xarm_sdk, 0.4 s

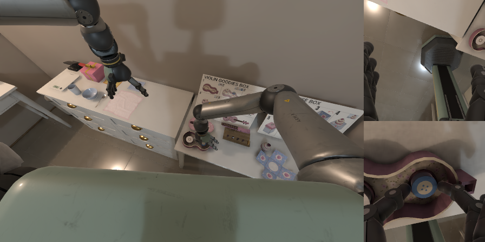R 416 -122 28, -5 -20 -98, -24 -95 21, 36, tips 0 -28 144, 23 87 141, 0 26 146, -23 87 141. L 494 264 393, 0 0 -100, 0 -100 0, 126, tips 0 76 145, 23 -74 147, 0 -74 147, -23 -74 147. Base. Camera 123 5 797, 51 3 -86, 6 -100 0
right.set_servo_cartesian([416.2, -122.4, 27.6, 168.0, 0.2, -14.2])
right.set_gripper_position(245)
right.move_thumb(0.0, -28.5, 144.4)
right.move_index(23.0, 87.4, 140.7)
right.move_middle(0.0, 25.5, 146.3)
right.move_ring(-23.0, 86.7, 140.8)
left.set_servo_cartesian([494.2, 264.2, 393.3, 179.9, 0.1, 0.0])
left.set_gripper_position(850)
left.move_thumb(0.0, 75.7, 144.9)
left.move_index(23.0, -74.0, 146.6)
left.move_middle(0.0, -74.0, 146.6)
left.move_ring(-23.0, -74.0, 146.6)
base.move(0.0, 0.0, 0.0)

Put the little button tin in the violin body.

right.set_servo_cartesian([416.1, -121.7, 44.8, 168.0, 0.2, -14.2])
right.set_gripper_position(268)
right.move_thumb(0.0, -30.2, 144.4)
right.move_index(23.0, 87.8, 140.6)
right.move_middle(0.0, 28.1, 146.2)
right.move_ring(-23.0, 86.6, 140.9)
left.set_servo_cartesian([494.1, 264.0, 393.5, 179.9, 0.1, 0.0])
